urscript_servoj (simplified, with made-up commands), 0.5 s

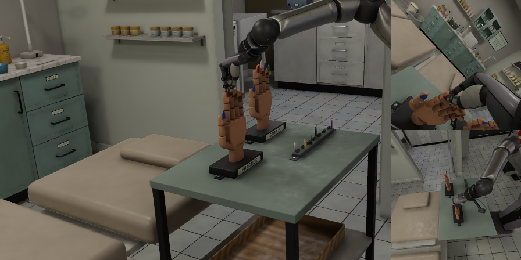R joints 135 15 56 85 -89 -60 77, 591 13 1113, 14 0 -99, 98 -13 13, 0, tips 13 34 105, 14 46 106, 5 38 53, -8 36 47. Torso joints 755. Base. Camera -180 1204 1468, 57 -76 -31, -81 -58 -8
servoj([2.3500, 0.2549, 0.9817, 1.4905, -1.5453, -1.0540, 1.3391])
rq_move(255)
set_thumb([0.013, 0.034, 0.105])
set_index([0.014, 0.046, 0.106])
set_middle([0.005, 0.038, 0.053])
set_ring([-0.008, 0.036, 0.047])
set_torso([0.755])
set_base([0.000, 0.000, 0.0000])

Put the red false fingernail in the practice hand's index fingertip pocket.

servoj([2.4083, 0.3121, 0.9908, 1.5204, -1.5002, -1.0844, 1.2824])
rq_move(227)
set_thumb([0.013, 0.024, 0.104])
set_index([0.013, 0.054, 0.105])
set_middle([0.005, 0.037, 0.058])
set_ring([-0.008, 0.034, 0.051])
set_base([0.000, 0.000, -0.0005])
